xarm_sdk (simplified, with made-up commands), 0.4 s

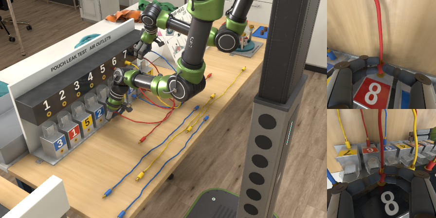R 569 -93 204, 28 33 -90, -12 94 31, 5, tips 0 -10 126, 12 12 130, -12 12 131. L 546 140 28, 29 -32 -90, 10 95 -31, 4, tips 0 9 125, 12 -11 131, -12 -13 131. Base. Camera -337 1098 971, 45 -68 -58, -85 -53 -2
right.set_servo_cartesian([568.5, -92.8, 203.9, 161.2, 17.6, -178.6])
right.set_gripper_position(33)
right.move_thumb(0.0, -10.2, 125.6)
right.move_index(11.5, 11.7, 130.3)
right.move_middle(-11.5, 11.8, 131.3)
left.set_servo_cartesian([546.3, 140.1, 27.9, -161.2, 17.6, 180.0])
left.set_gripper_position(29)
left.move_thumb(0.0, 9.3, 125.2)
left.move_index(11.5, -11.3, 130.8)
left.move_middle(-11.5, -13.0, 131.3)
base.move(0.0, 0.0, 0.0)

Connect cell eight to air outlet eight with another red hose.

right.set_servo_cartesian([587.4, -92.9, 205.6, 161.2, 17.7, -178.6])
right.set_gripper_position(0)
right.move_thumb(0.0, 10.7, 108.7)
right.move_index(11.5, -8.4, 116.3)
right.move_middle(-11.5, -10.3, 116.2)
left.set_servo_cartesian([569.3, 139.4, 29.0, -161.1, 17.8, 180.0])
left.set_gripper_position(0)
left.move_thumb(0.0, -10.5, 108.4)
left.move_index(11.5, 9.7, 115.8)
left.move_middle(-11.5, 9.2, 115.4)
base.move(-0.1, 0.0, 0.0)
